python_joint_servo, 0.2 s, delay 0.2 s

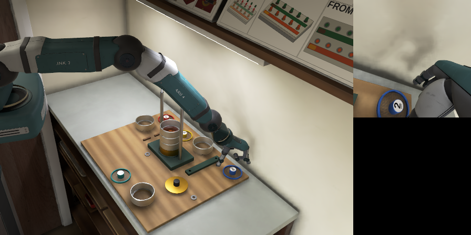R joints 9 80 60 3 0, 765 -96 65, 0 0 -100, 99 -15 0, 70, tips 15 -13 123, 15 101 125, 6 44 74. Torso joints 876. Base. Camera 242 -935 928, 27 77 -57, 95 -31 3
arm.servo_j([0.156, 1.400, 1.042, 0.053, -0.004])
arm.gripper.move(0.070)
arm.move_thumb(0.015, -0.013, 0.123)
arm.move_index(0.015, 0.101, 0.125)
arm.move_middle(0.006, 0.044, 0.074)
torso.move(0.876)
base.move(0.000, 0.000, 0.000)

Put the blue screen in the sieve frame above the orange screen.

arm.servo_j([0.156, 1.430, 1.019, 0.045, -0.003])
arm.gripper.move(0.049)
arm.move_thumb(0.015, 0.004, 0.124)
arm.move_index(0.015, 0.087, 0.125)
